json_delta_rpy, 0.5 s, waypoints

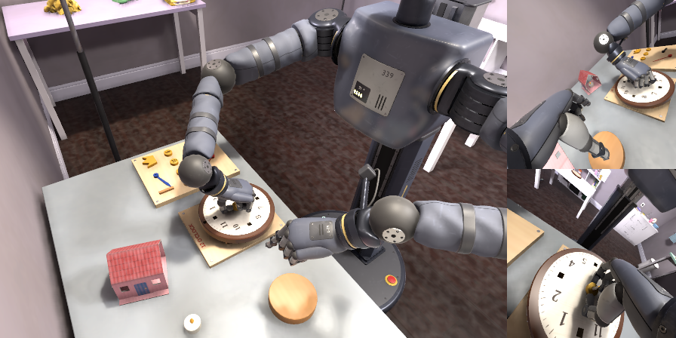R 473 -78 31, 1 -1 -100, -99 16 -1, 9, tips 17 29 106, 18 63 108, 7 43 69, -9 40 61, -21 39 55. L 487 162 155, -2 -27 -96, -79 59 -16, 64, tips 15 7 124, 15 -99 126, 6 -44 74, -10 -40 66, -22 -39 59. Base. Camera 787 428 726, -43 -60 -68, -82 57 1

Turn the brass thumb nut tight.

{"right": {"position": {"x": 2.0, "y": -1.8, "z": -1.1}, "rotation": {"roll": 0.5, "pitch": -0.1, "yaw": -63.8}, "grip": 0.00, "thumb": {"thumb_x": 0.3, "thumb_y": 5.5, "thumb_z": -2.5}, "index": {"index_x": 1.4, "index_y": -9.1, "index_z": -3.3}, "middle": {"middle_x": 0.0, "middle_y": 0.0, "middle_z": -4.9}, "ring": {"ring_x": -0.9, "ring_y": 0.9, "ring_z": -4.7}, "little": {"little_x": -0.3, "little_y": 1.0, "little_z": -3.4}}, "left": {"position": {"x": 0.2, "y": -0.7, "z": 0.4}, "thumb": {"thumb_x": -0.1, "thumb_y": 0.2, "thumb_z": 0.4}, "index": {"index_x": -0.1, "index_y": -2.2, "index_z": -0.7}, "middle": {"middle_x": 0.0, "middle_y": 0.0, "middle_z": -0.1}, "ring": {"ring_x": -0.1, "ring_y": 0.0, "ring_z": -0.1}, "little": {"little_x": 0.2, "little_y": -0.1, "little_z": 0.0}}}
